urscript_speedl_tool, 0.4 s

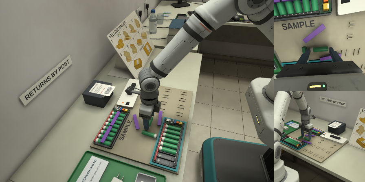R 25 614 497, 0 100 0, 35 0 94, 69. Base. Camera 1408, -3 66 75, 100 5 0

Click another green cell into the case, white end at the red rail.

speedl(in_tool([-0.002, -0.001, 0.010, 0.00, 0.00, 0.00]), a=5)
rq_move(128)
set_base([0.000, 0.000, 0.000])
